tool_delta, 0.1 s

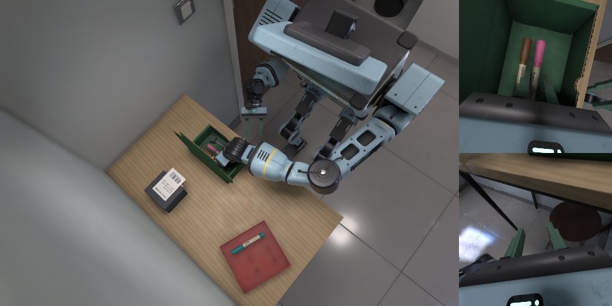R -19 1295 574, -3 57 -82, -100 0 4, 44. L -157 1215 451, -40 88 25, 66 8 75, 21. Base. Camera 2040, -9 93 35, 99 10 0

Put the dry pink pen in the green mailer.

R500500500 L499500500500500500509 B500500500
